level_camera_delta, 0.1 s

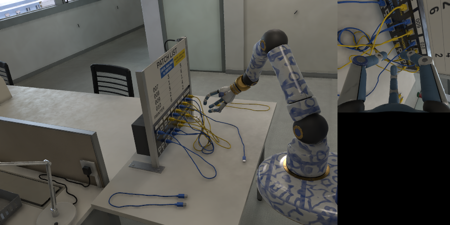R 120 741 1402, -79 59 16, -13 -41 90, 35, tips 0 -25 147, 22 13 147, -22 13 147. Base. Camera 938, -6 47 88, 99 12 0

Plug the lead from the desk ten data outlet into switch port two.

R531519471499467499499t500500500i500500500m500500500 B500500500
